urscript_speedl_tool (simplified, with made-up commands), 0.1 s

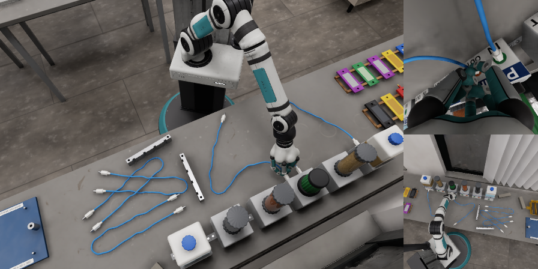R 332 1045 336, 19 87 -46, 32 -50 -80, 21, tips 0 24 108, 6 -1 143, -16 -17 82, 4 -7 126, -10 1 142. Base. Camera 1097, 0 90 43, 100 0 0

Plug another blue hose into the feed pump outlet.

speedl(in_tool([0.000, 0.000, 0.000, 0.00, 0.00, 0.00]), a=5)
rq_move(207)
set_thumb([0.000, 0.000, 0.000])
set_index([0.187, -0.018, 0.098])
set_middle([0.000, 0.000, 0.000])
set_ring([0.000, 0.000, 0.000])
set_little([-0.157, 0.014, 0.047])
set_base([0.000, 0.000, 0.00])
